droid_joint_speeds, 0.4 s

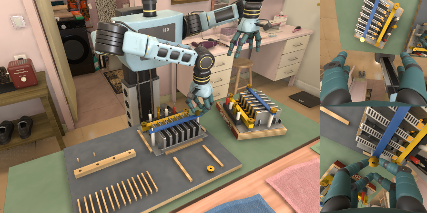R joints 110 18 -114 96 -68 68 48, 443 -9 113, -3 8 -100, -93 -38 0, 16, tips 18 -16 130, 19 16 131, -19 4 128, -19 -5 128. L joints 116 60 -88 110 -69 108 -36, 407 247 291, 0 0 -100, 0 -100 0, 112, tips 19 66 131, 19 -66 131, -19 -66 131, -19 66 131. Torso joints 728. Base. Camera 964 -510 607, -71 43 -56, 53 85 -3

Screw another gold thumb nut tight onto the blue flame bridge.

[0.03, -0.02, -0.03, -0.01, 0.01, -0.03, 0.39, 0.98, 0.000, 0.000, 0.000, 0.000, 0.000, 0.000, 0.000, 0.000, 0.000, 0.000, 0.000, 0.000, 0.00, 0.00, 0.00, 0.00, 0.00, 0.00, 0.00, 0.00, 0.000, 0.000, 0.000, 0.000, 0.000, 0.000, 0.000, 0.000, 0.000, 0.000, 0.000, 0.000, 0.000, 0.000, 0.000, 0.000]
